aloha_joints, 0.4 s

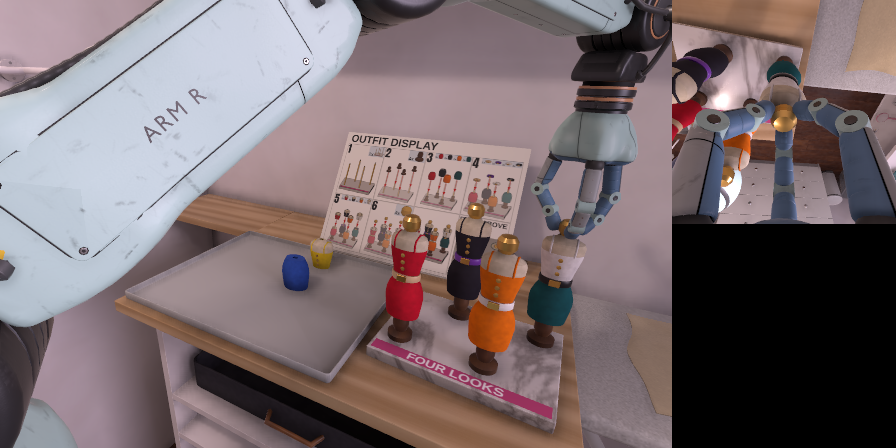R joints 54 42 53 4 83 80, 376 -504 210, -1 0 -100, -70 -71 0, 19, tips 0 -18 146, 15 9 146, -14 8 146. Torso joints 303. Base. Camera -143 -244 385, 93 11 -36, 13 -99 3
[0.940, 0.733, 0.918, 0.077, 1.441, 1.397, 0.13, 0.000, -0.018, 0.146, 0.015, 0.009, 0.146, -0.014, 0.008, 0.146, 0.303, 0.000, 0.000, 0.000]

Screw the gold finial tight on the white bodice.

[0.938, 0.728, 0.924, 0.075, 1.432, 2.297, 0.03, 0.000, -0.005, 0.140, 0.001, -0.001, 0.138, 0.002, 0.000, 0.137, 0.303, 0.000, 0.000, 0.000]
